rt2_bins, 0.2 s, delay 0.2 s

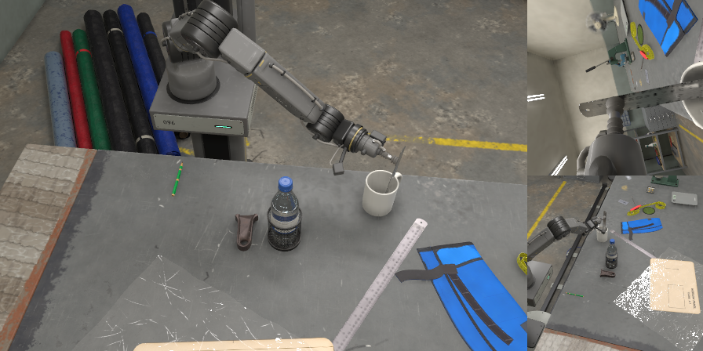R 427 575 188, 48 88 -7, -3 -7 -100, 0. Base. Camera 1271 387 1104, -64 -9 -76, -13 99 -2

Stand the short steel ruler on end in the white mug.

0 129 129 116 128 128 128 255 128 128 128
